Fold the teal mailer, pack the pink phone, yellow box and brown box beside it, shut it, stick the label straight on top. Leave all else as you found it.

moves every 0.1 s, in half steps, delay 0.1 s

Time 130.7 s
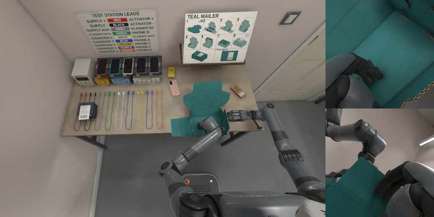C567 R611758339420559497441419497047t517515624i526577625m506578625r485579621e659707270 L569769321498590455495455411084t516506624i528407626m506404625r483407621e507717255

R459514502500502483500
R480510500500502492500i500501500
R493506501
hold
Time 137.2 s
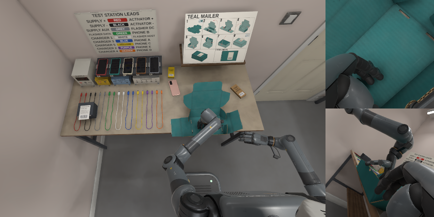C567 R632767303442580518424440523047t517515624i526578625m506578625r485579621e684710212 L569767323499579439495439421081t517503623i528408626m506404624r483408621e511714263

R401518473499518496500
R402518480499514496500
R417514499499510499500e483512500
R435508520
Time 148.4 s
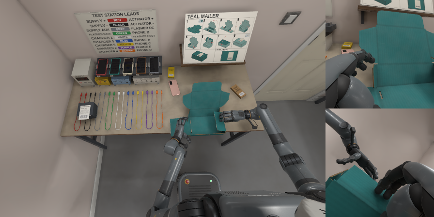C567 R603760339429570497430429497049t517515624i526579625m506581625r485579621e661710265 L541758324568569524513521403096t517537607i532372608m506370609r480371605e490718203

Li500501501r500501501
hold
Lm500501501
Rm500498500 Li500501501r500501501
hold
L499500501i499506506m500506507r501505506
L496502504r501506506
Rm500499500 L494502509i499506505m500506506r501506506
L496502510503500500500i499507505m500509506r501508506
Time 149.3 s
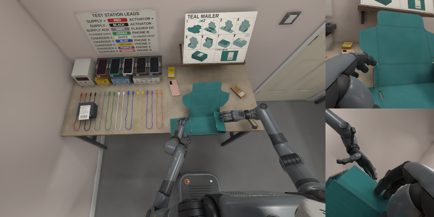C567 R603760339429570497430429497049t517515624i526579625m506581625r485579621e661710265 L541758325568569524513521403096t517537607i531377613m506376616r480376611e490718204

L496504510i499507505m500510506r501508506
L493504510i499507504m500510505r501508505
L493502510i499507504m500506503
Li499507504r500502501
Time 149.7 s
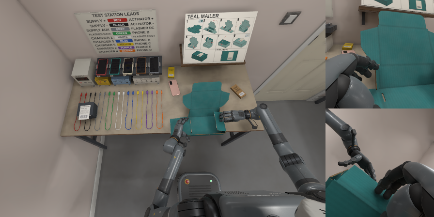C567 R603760339429570497430429497049t517515624i526579625m506581625r485579621e661710265 L540759327568569525513522403096t517537607i530385619m506387623r481385618e489718206

L500500503500498500500
Li500502501
hold
Rm500498500 L500500503
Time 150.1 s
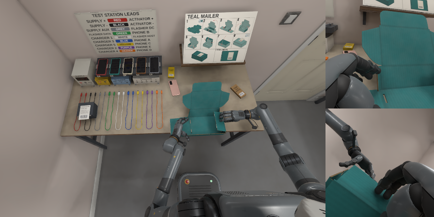C567 R603760339429570497430429497049t517515624i526579625m506581625r485579621e661710265 L539759328568569525514522403096t517537607i529393623m506390624r481387619e489718206

R500504500 L502502524503498500500
R500506500 L503504545506496500500
L508504552503500500500
L509502548500504500500
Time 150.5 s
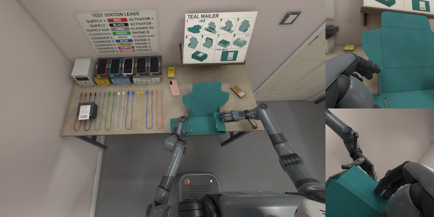C567 R603760339429570497430429497049t517515624i526579625m506581625r485579621e661710265 L540759333568568528515524404096t517537607i529391622m506390624r481387619e491720210

R500506500 L510504544497506500500
L510506535496508501500
L512506520496508501500
L513504507496504501500
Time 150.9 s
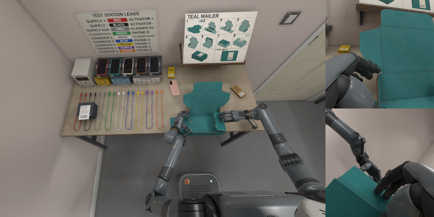C567 R603761339429570497430429497049t517515624i526578625m506581625r485579621e661710265 L542760341569569523510522403096t517537606i529391622m506390624r481387619e488719222

L516504498496504499500
L518504496497504500500
L514506494
L511508494
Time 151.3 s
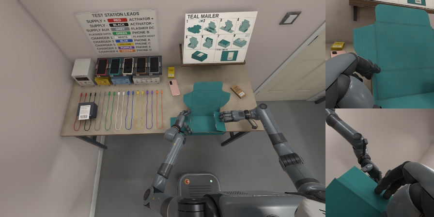C567 R603761339429570497430429497049t517515624i526578625m506581625r485579621e661710265 L544761342570570518506519402096t516537606i529391622m506390624r481387619e487718225

L508508497
hold
Lm500501501
hold
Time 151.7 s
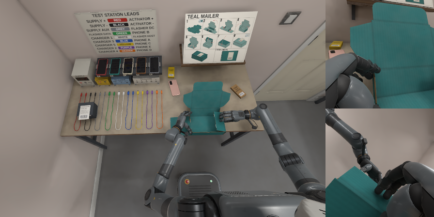C567 R603761339429570497430429497049t517515624i526578625m506581625r485579621e661710265 L546761341570570518506519402096t516537606i529391622m506389624r481387619e488718224

hold
Le480486509
Lm500502500e461472520
Le458468523
L500502500e465470522
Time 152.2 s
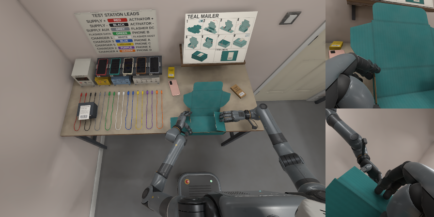C567 R603761339429570497430429497049t517515624i526578625m506581625r485579621e661710265 L546761341569570518506519402096t517537606i529391622m506389625r481387619e484715226

Rm500499500 Le473476519
Lm500499500e480480517
Le485484516
Le490486513
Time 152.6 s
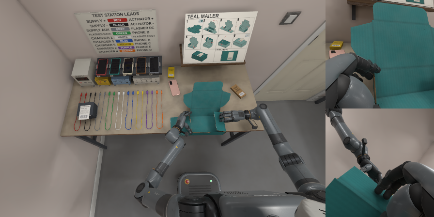C567 R603761339429570497430429497049t517515624i526578625m506581625r485579621e661710265 L546761341569570518506519402096t517537606i529391622m506390624r481387619e477709231

Le493490510
Li500501500e496494510
R500502500 L503502500m500500499
R500498500 L506500500
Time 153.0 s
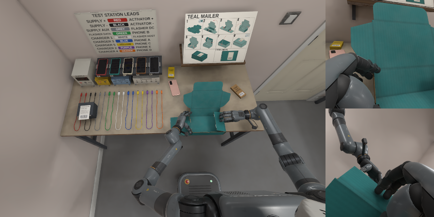C567 R603761339429570497430429497049t517515624i526578625m506581625r485579621e661710265 L546762341569570518506518402096t517537606i529391622m506389624r481387619e475706234

R500496500 L508500497500498500500m500501499
R500494500 L508500494i499506502m500502500
L507500490i499508503m500503501
R500498500 L507500484500498500500i499508503m500503503e498500490
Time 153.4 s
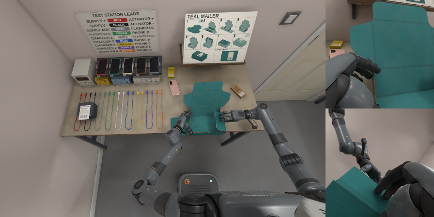C567 R603760339429571497429429497048t517515624i526578625m506579625r485579621e662710264 L547762340569570518507518402096t516537606i529393623m506389623r481387619e475707233

L508502480497496500500i499508502e501504482
L515506479496488499500e519526463
L524506479496476499500e543548447
L530506484497468500500
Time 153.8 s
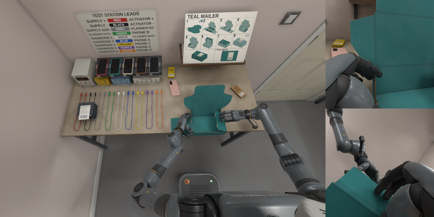C567 R603759339429571497429429497048t517514624i526578625m506579624r485579621e662710264 L548761337569570520511517402096t516537607i528402625m506390625r481387619e476709229

Rt500502500 L532504490499464499500i501489497m500498497
Rt502504500 L537504491499464499500i501487496m500496496
Rt505507500i500501500 L540506494497462500500i501491498m500497498
Rt505507500 L545508497500460500500i500496499m500500501
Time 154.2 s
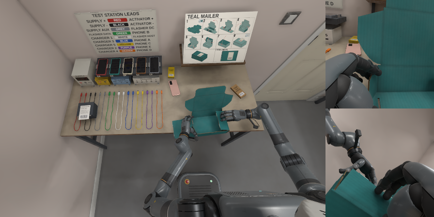C567 R604759340430571498429430497054t512508623i526578625m506579625r485579621e662710264 L552762334563571533533514407096t510536606i529395623m506389623r481387619e490719217

L547510501503460500500
L540510505503470500500
Lm500503501
Lm500504501
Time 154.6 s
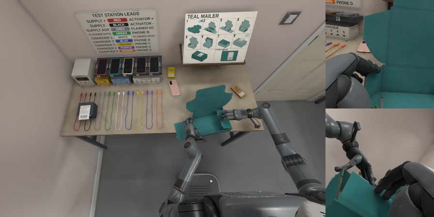C567 R606758340431573499427431496061t505502622i526579624m506579625r485579621e663709265 L555762332555572542549513414096t503535605i529392623m506388624r481387619e506725209

Li500498499
Li500497499
L521510515i500496498
R476514482494504509500 L521510515504490496500i501495498
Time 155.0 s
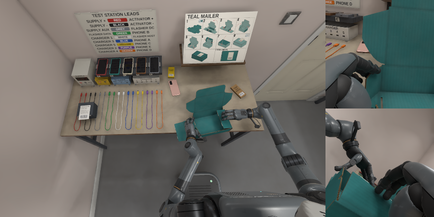C567 R606758340432573500427432496061t505502622i526579624m506579625r485579621e664710264 L556762332555572542549513414096t503535605i529392623m506390624r481387619e506725210

R476514471494514509500 L521510518504496496500
R477514463494518509500 L520510520504500496500
R477512461494516509500 L519508521506500497500i500501501m500499500
R476512465494514509500e509520445 L517508525507502499500i500502501m500501500
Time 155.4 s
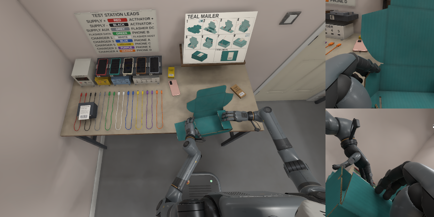C567 R606758338432573507427432503062t501501621i527579624m506579625r485579621e667713256 L556762332559572538544511411096t504535605i529390622m506389624r481387619e501724212

R474512472494510509500 L516508527506502500500t513501502i500503501
R474512478 L516508527506502500500i500504502m500502501
R474512483493500510500 L517506525506500500500m500503501
R479512487 L519506524507500501500i500503501
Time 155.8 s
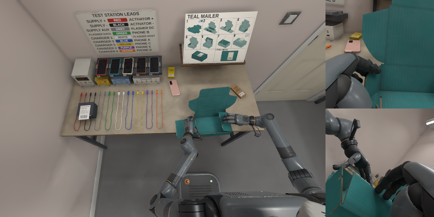C567 R607758334433573514428432509062t500501621i527580625m506579625r485579621e671715247 L556762334562572532534511407096t506536605i529393623m506389624r481387619e493721218

R482512490 L519504518509502503500i500497499
R487512493494492509500 L517504514507504504500i501495498m500499500
R491512494494490509500 L516502510506504503500i501494498
R499510499494488509500 L511502506506504503500i501494497m500497499
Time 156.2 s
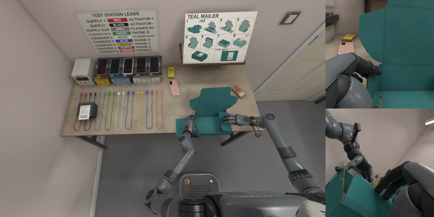C567 R608758334432572512428431509061t503502621i527581625m506579625r485579621e671715247 L556763336563573527526513404096t510536606i529395624m506391625r481387619e488718223

R504508501496486507500 L508502500506504503500m500497499
R510508507497484506500t509510501 L503500497506506503500i501494497m500497498
R514504511497482506500t504509501m500498500 L497500492504506504500i500497499m500499500
R513502510497484503500 L496500493503504503500i500498499m500501500
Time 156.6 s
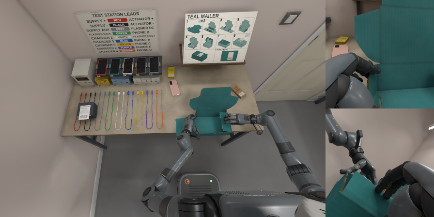C567 R610760335429571504429429503056t513508623i527580625m506581625r485579621e669713254 L556763335563574524518516403096t514536607i529392623m506388624r481387619e485716225

Rt499503500 Lm500502501
R501502501t500502500
hold
Lm500502500
